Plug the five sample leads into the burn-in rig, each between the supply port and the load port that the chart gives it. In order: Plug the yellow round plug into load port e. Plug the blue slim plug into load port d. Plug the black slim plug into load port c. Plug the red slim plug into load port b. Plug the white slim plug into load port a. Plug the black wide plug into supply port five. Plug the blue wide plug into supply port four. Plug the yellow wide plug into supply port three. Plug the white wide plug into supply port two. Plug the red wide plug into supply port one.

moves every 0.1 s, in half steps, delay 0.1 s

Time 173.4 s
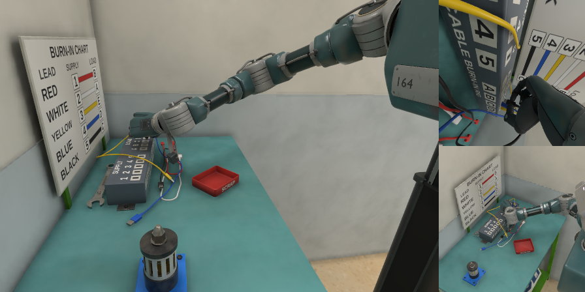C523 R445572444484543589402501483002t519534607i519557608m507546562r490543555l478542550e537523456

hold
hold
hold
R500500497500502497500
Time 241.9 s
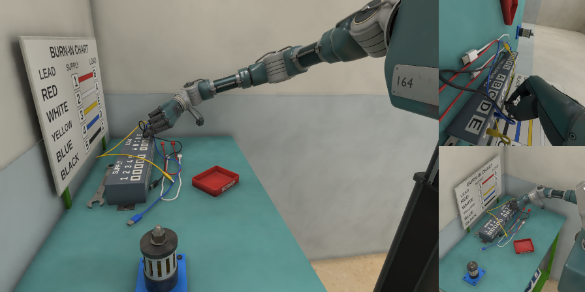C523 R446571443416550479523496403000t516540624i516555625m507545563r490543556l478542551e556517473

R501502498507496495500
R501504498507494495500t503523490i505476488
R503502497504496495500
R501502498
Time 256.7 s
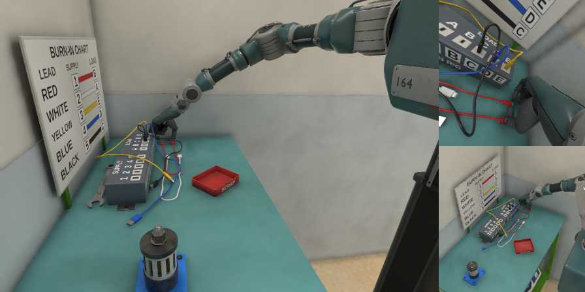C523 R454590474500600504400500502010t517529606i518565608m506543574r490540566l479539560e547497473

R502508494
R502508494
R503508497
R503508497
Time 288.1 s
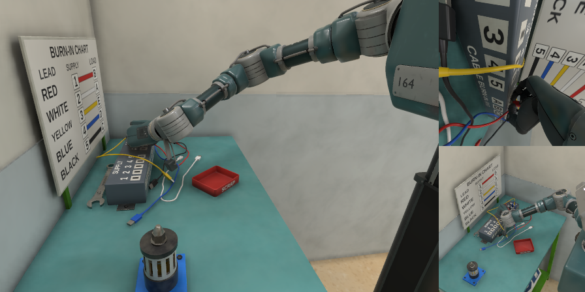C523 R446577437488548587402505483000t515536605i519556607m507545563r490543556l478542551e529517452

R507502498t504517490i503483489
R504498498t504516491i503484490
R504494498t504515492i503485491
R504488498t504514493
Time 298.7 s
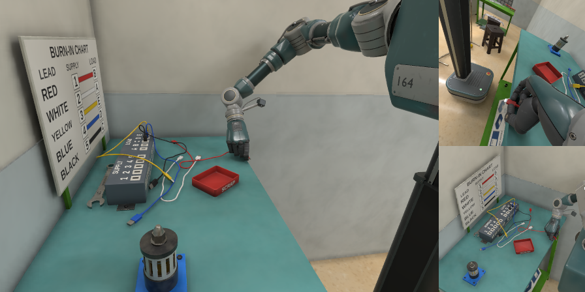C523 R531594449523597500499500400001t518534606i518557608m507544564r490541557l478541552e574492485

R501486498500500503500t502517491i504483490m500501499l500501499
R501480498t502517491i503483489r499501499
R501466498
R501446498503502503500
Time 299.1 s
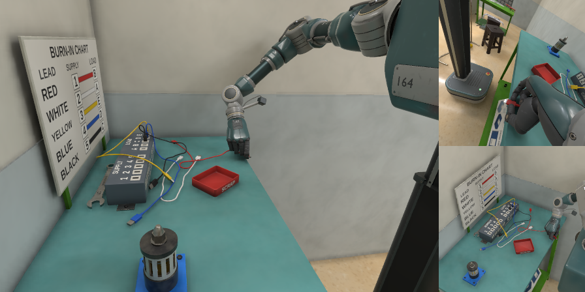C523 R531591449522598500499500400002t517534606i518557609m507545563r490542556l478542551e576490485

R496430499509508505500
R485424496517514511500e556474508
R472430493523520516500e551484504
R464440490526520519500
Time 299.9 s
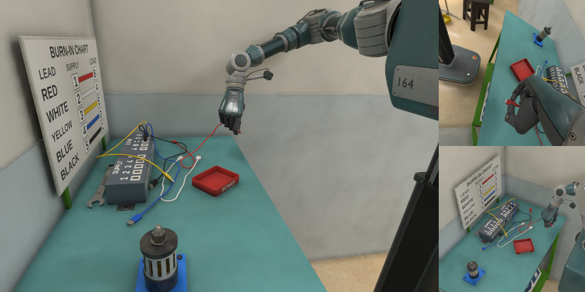C523 R520569448507597522477524405002t517534606i518557609m507545563r490542556l478542551e588484486

R432486482527520515500
R426492482527520515500
R418496483527520517500
R413498482526520519500
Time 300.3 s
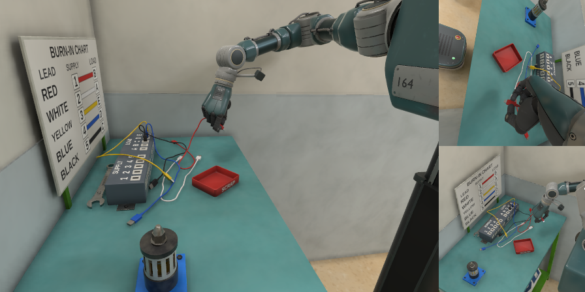C523 R505566446501591541461538416002t517534606i518557609m507545563r490542556l478542551e578488485

R410500480523522519500
R407500480522522521500
R406498481520522522500e420526467
R408498483519520524500e426524464
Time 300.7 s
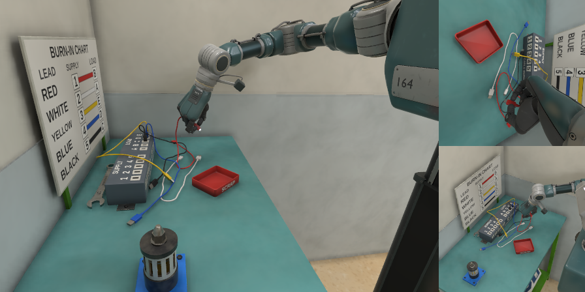C523 R482565442496582558441545433002t517534606i518557609m507545563r490542556l478542551e557497479

R410498482517520527500
R418504483515520528500
R423504486515520528500
R431506486515520528500i504483488r500501499
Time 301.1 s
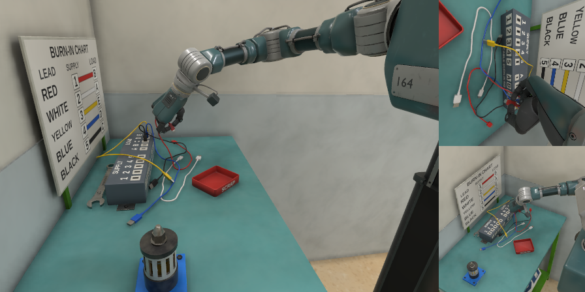C523 R465565440491574567426540446002t517534606i518557609m507545563r490542556l478542551e547501473

R438510487514520530500
R445516491514520530500
R457518493514520527500
R470520493515518523500
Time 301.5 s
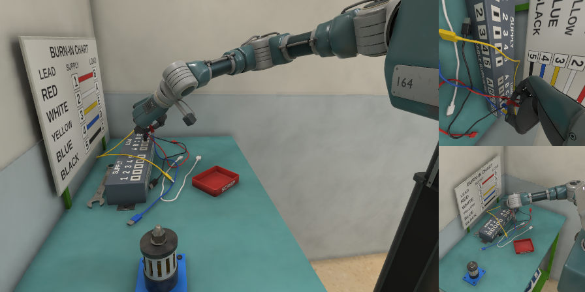C523 R450566437487565575412527462002t517534606i518557609m507545563r490543556l478542551e537508464

R483522496511514517500
R496524499507508511500
R502518501503504505500
R503510500
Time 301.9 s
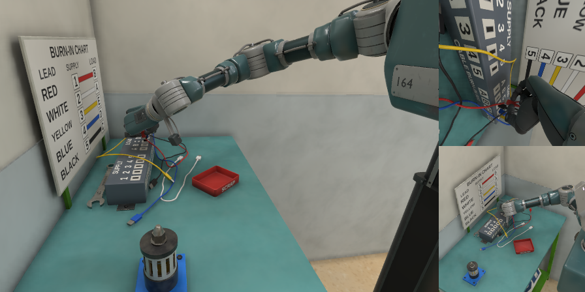C523 R445571437487557581405517473002t517534606i518557609m507545563r490543556l478542551e533513457

R503500497502500501500
hold
hold
R503502500501500506500e499494502
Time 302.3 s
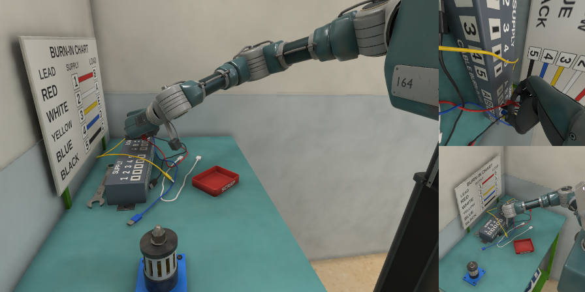C523 R445571437487557581405516473002t517534606i518557609m507545563r490543556l478542551e533514457

R503504500498502512500e503500503
R504504501497502513500
R506506499498502512500
R503504500
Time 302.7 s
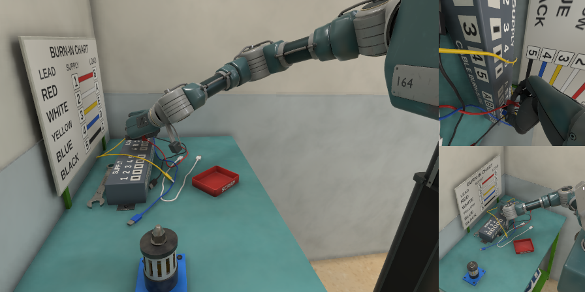C523 R445572437484557581404510474002t517534606i518557609m507545563r490543556l478542551e533514458

R503504497500500503500
R501502498
hold
hold
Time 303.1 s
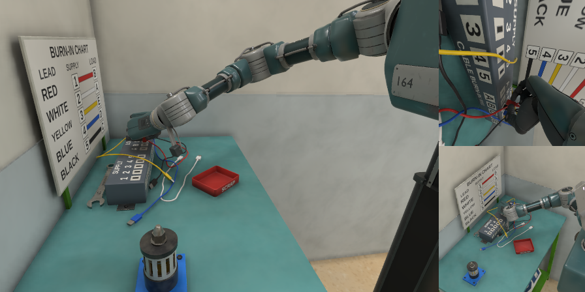C523 R446573437482556581404507474002t517534606i518557609m507545563r490543556l478542551e534515458

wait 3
R501496498
Rt502516492i504483487
hold
R503498500
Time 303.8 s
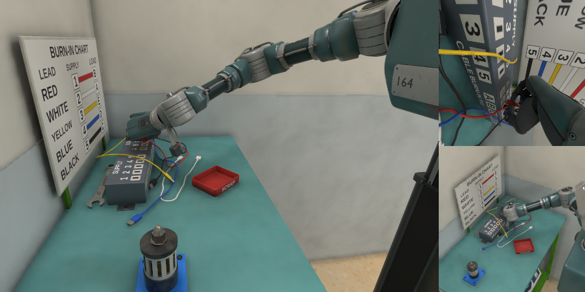C523 R445573437482556581404507474002t517534606i518557608m507545563r490543556l478542551e534515458

hold
hold
R503500497
hold
R503502497
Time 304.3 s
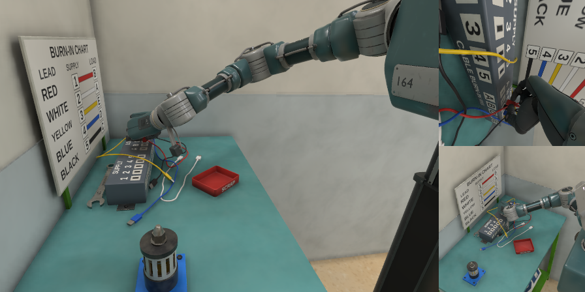C523 R445573437482556581404507474002t517534606i519557608m507545563r490543556l478542551e534515458

hold
R501502498
R501504498
hold
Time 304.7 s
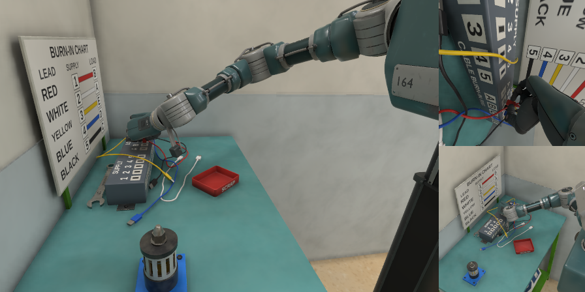C523 R445574437482556581404507474002t517534607i519557608m507545563r490543556l478542551e534515458

R504504498
R504504498
hold
hold
R503504500t504520489i505480484
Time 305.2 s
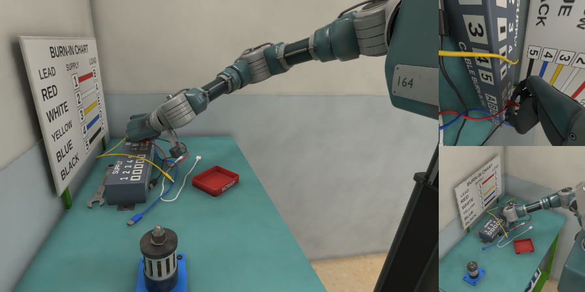C523 R445574437482556581404506474002t517534606i519557608m507545563r490543556l478542551e534515457

R503506500
R504506498t504521488i505479483
R504508498
hold
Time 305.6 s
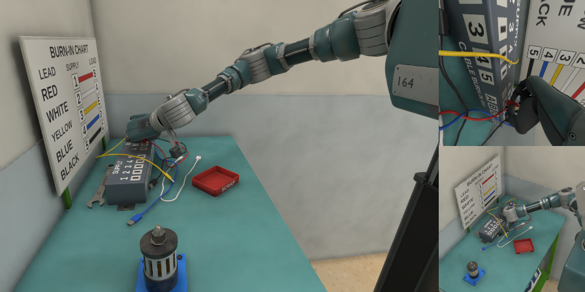C523 R445574437482556581404506474002t517534606i518557608m507545563r490543556l478542551e534515457

R504508498
R506508499
hold
R506508499
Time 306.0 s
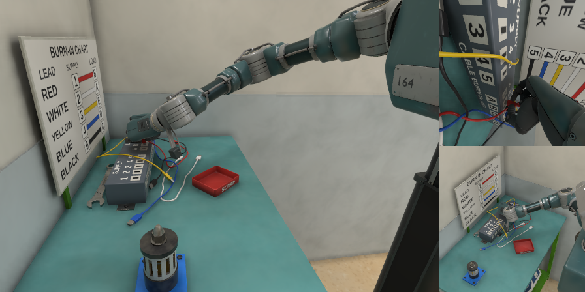C523 R445575437482556581404506474002t516535606i518557608m507545563r490543556l478542551e534516457

hold
hold
R508508499
hold
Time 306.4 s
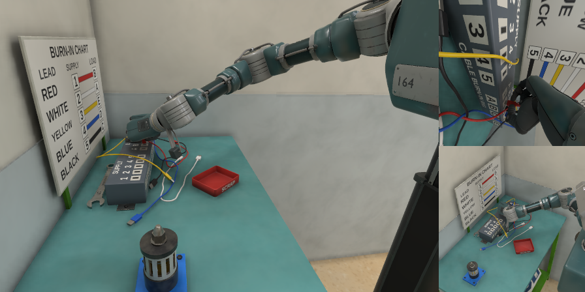C523 R445575437482556581404506474002t516534606i518557608m507545563r490543556l478542551e534516457

R510510501
R510512501
R511516499
R511518499t506521488i505478483
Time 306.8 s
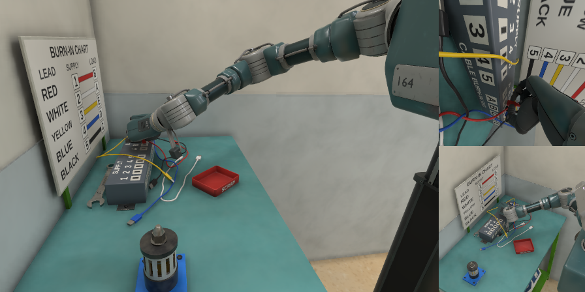C523 R445575437482556581404506474002t516535606i518557608m507545563r490543556l478542551e534516457

R510518501
R510518501
R510520501
hold
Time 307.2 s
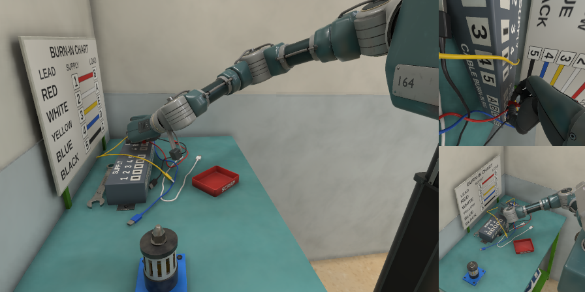C523 R445575436482556581404506474002t515535606i519557608m507545563r490543556l478542551e534516457

hold
hold
hold
hold
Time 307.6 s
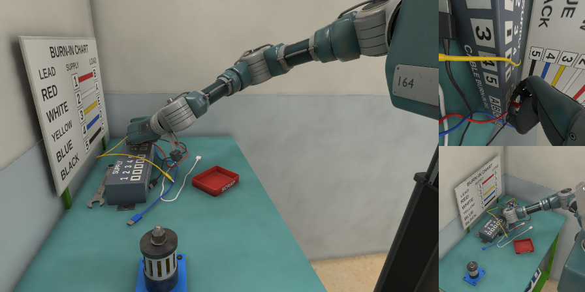C523 R445576436482556580404506474002t516535606i519557608m507545563r490543556l478542551e534516457

hold
hold
hold
hold
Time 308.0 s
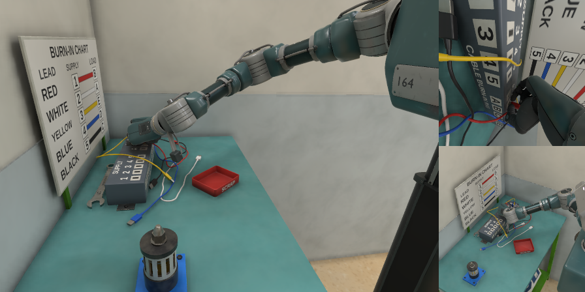C523 R446577436482556581404506474002t517534607i519557608m507545563r490543556l478542551e534517457

hold
hold
Rt504522486
hold
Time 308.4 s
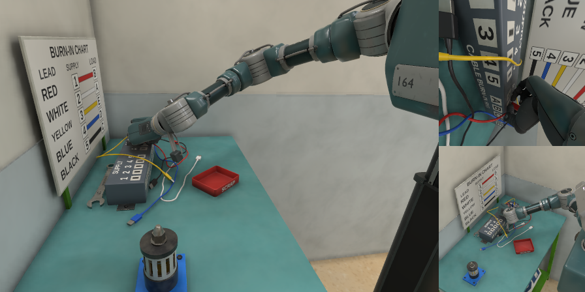C523 R446577436482556581404506474002t519534608i519556607m507545563r490543556l478542551e534516457

hold
Ri505480486
Ri504482489
Rt502520486i500493502
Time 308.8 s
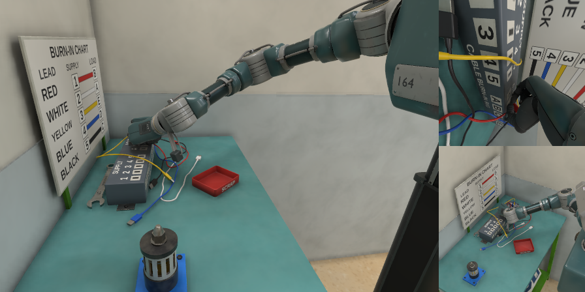C523 R446577437482557581404507474000t519538606i522545597m507545563r490543556l478542551e534517457

hold
Rt499498500i497507511m500498512r500497510l501497509
Rt501507495i498504508m500498510r500497509l501497507
Rt503517490i500497504m500500505r500499505l501499504
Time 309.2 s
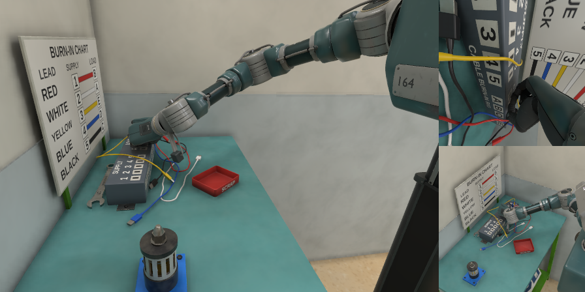C523 R446577436482557580404506474000t517537608i521544598m507544565r490542558l478541553e534517457

Rt505527481i502489496m500500497r500501498l500501498
Rt505524485i501492499r500500497l501501497
Rt504520488i500496502m500500497r500500497
Rt503503498i497511510m500500497r500501497l500500498
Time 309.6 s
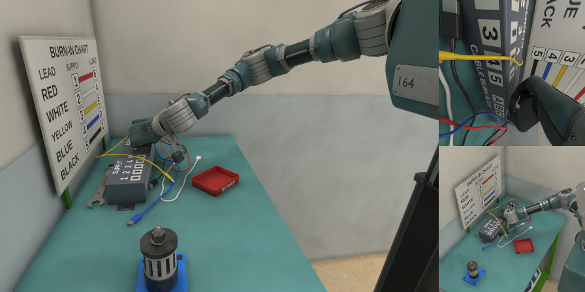C523 R446578437482557581404507474000t514540608i522540598m507543569r490541562l479540556e534517457

Rt505500500m500501501r500501500l500500501
Rm499500504r500500503l500499503
Rm499500505r500499505l500499504
Rm500500504
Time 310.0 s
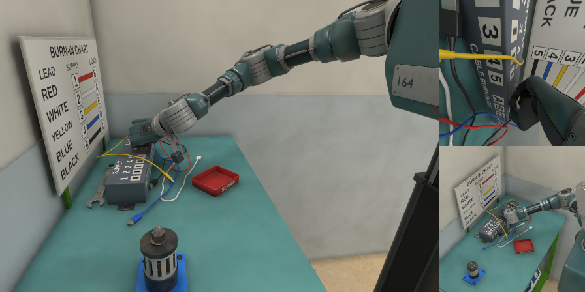C523 R446578437482557581404507474000t512541608i522542600m507543569r490541561l479540556e534517457

Ri498509508m500500503r500500503l500500502
hold
Rr500500501
hold
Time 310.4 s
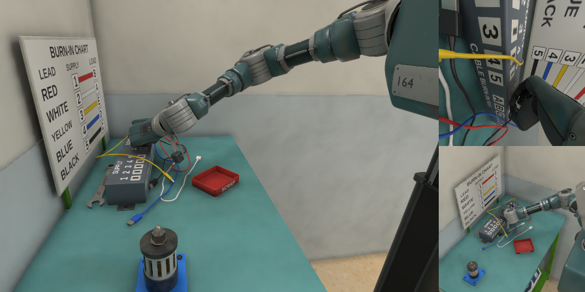C523 R446578437482557581404507474000t512541609i521542600m506543573r490540565l478539559e534517457

hold
hold
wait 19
R503492497t506501498
R504480495497500500500t505497499i497514508
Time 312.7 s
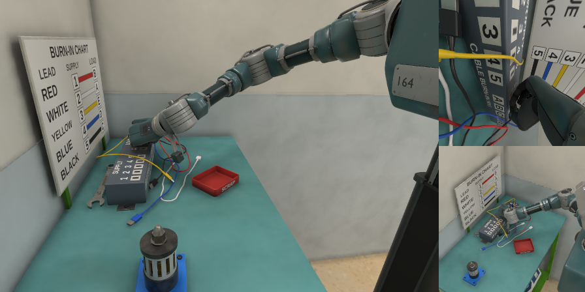C523 R446577437482557581404507474000t512541609i521542600m506543574r490540566l478539559e534517457

R511466493493496499500t505491498i497520508
R522456492487492497500t504489498i496521507
R532450493480488493500t504492499m500500501
R535450495475484489500t501495499
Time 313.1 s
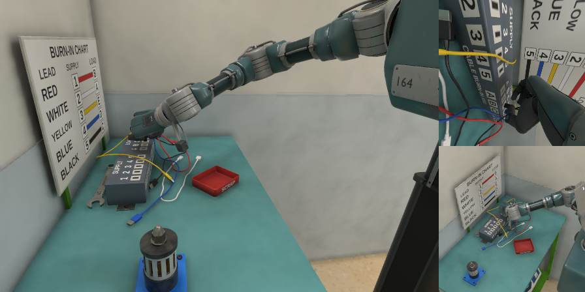C523 R450570435480564574405507469008t516531607i518563608m506543574r490540566l478539559e539512463

R537458502475482487500i500502500
R539468509477482484500
R541474511477480481500
R541474511477480481500
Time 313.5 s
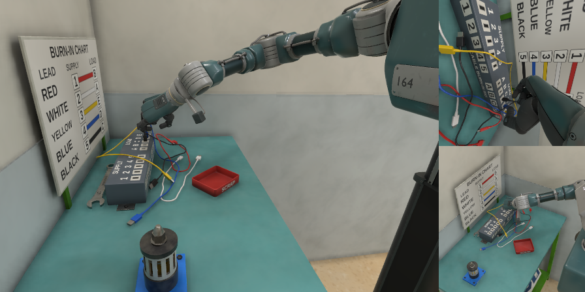C523 R458564436480578559412511455010t517529606i518565608m506543575r490540566l478539559e548503473

R539474512479480482500
R537476512480482483500
R529480509482486487500
R522486505485490490500
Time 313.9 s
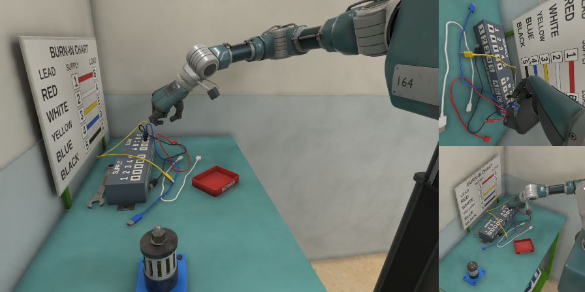C523 R465560438483587546419514443010t517529606i518565608m506543575r490540566l478539559e556498478

R513492500492494494500
hold
hold
hold
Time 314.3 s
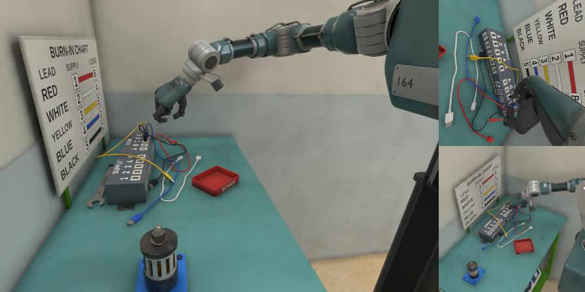C523 R467559439484590541422514439010t517529606i518565608m506543575r490540566l478539559e559496479

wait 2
Rt500500501i499501502
Rt501493509i498509511
Rt501479517i497524517
Rt500467516i498532513
Rt498468508i500526505
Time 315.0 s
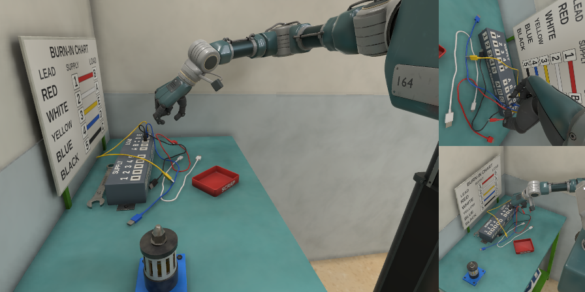C523 R467559439484590541422514440024t518521616i515576620m506543575r490540566l478539559e559496479

Ri501515499
Rt498491498i501507498
hold
hold
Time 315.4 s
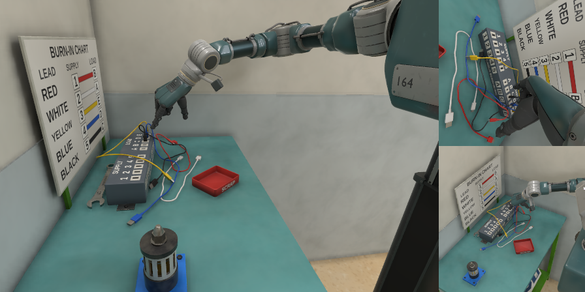C523 R467559439484590541422514440068t516490624i515602625m506543575r490540566l478539559e559496479

hold
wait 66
R502504504501496496500t500509501i500496500
R501508508501492490500t500515501i500490500
R501512511502490486500t500515501i500490500
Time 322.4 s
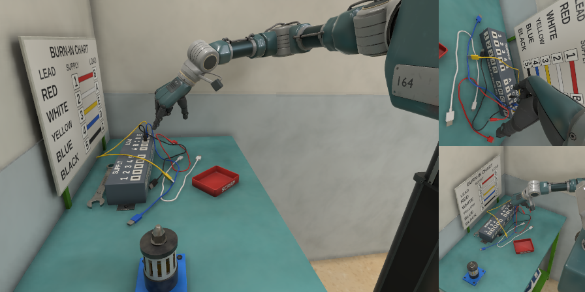C523 R467560439486590541423516438062t516493624i515598626m506543575r490540566l478539559e559496479

R501514511503488484500t500513500
R503514513503488484500t499513500i499493499
R503514513501488483500t499514500i499489500
R503514513501488483500t500512500i500488500
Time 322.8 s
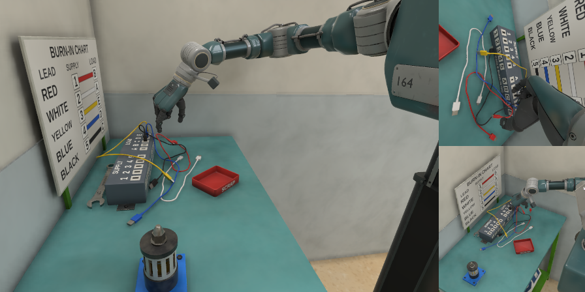C523 R467563443494591541432527432036t515513624i515584625m506543575r490540566l478539559e556498478

R501514514501488483500t500510500i500488500
R503514513502488486500t500508500i500488500
R503514513502488486500t500508500i500488500
R503514513503488484500t501501499i501495499e481502489
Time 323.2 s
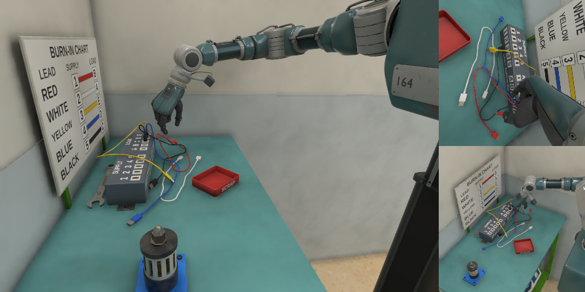C523 R467566446500591542441534427019t515523624i515571626m506543575r490540566l478539559e553499476

R501514511502490486500t501515496i502483495m500500498r500500498l501500499e475502487
R499514510502494488500t500502500i500497500m500501500r500500501l501500501
R499514510501496493500r500500501
R498514509t500500501i500501501r500500501l500500501
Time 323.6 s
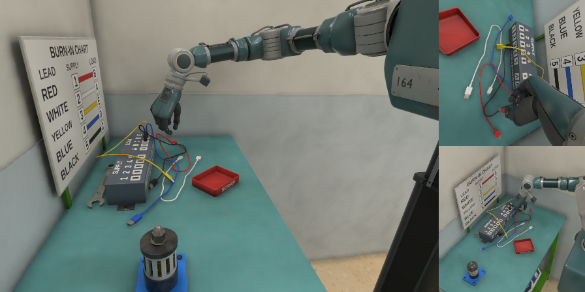C523 R467569448507590543449540424006t515531623i516561624m506544574r490540565l479539559e549499474

R498512509t502518495i503483494m500500497r500500497l500500498
R499512507t500500501i499501500m500499500r500499500l500500499
R499514507t499495501r500500501l500500501
R498514506i498511503m500500502l500500501
